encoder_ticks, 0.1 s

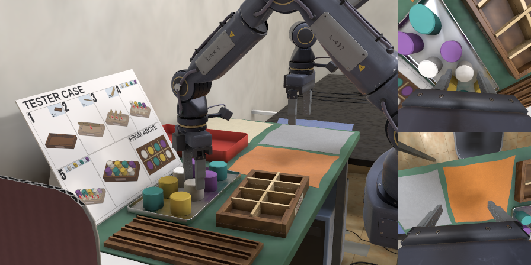R joints -10 23 1 111 -26 52 28, 412 -170 129, 0 0 -100, 0 100 0, 110. L joints -10 46 -15 87 -13 49 62, 533 209 51, 0 0 -100, -80 59 0, 60. Torso joints 494. Base. Camera -7 1102 472, 48 -83 -28, -87 -50 -2
1933,2315,2058,3315,1755,2640,2368,110,1933,2570,1880,3037,1903,2605,2750,60,494,0,0,2048

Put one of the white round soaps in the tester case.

1933,2315,2058,3315,1755,2640,2368,110,1935,2578,1880,3038,1903,2594,2750,60,494,0,0,2048
